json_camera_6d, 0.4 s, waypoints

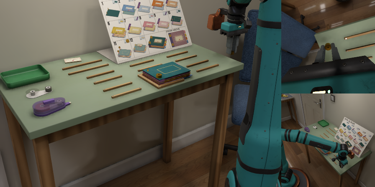R 380 -182 1393, 0 89 46, -85 24 -46, 21. Camera 1340, 0 -89 -46
{"arm": {"position": [0.380, -0.182, 1.393], "rotation": [0.519, 0.397, -0.757, -0.855, 0.241, -0.460], "gripper": 0.021}}

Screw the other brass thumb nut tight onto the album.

{"arm": {"position": [0.310, -0.185, 1.357], "rotation": [0.867, 0.229, -0.443, -0.499, 0.402, -0.768], "gripper": 0.013}}
